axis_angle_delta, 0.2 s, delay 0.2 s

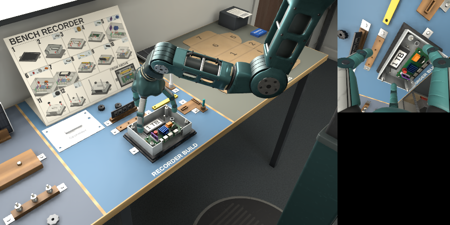R 394 201 868, 2 -1 -100, -100 -1 -2, 131, tips 0 -62 153, 69 40 153, -68 39 153. Base. Camera -182 643 1486, 56 -51 -65, -67 -74 1

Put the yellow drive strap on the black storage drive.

position: 2.0 -2.6 0.3; gripper: 12.9; thumb: 0.0 0.3 -0.1; index: 0.0 0.0 0.0; middle: 0.0 0.0 0.0
base: 0.0 0.0 0.0
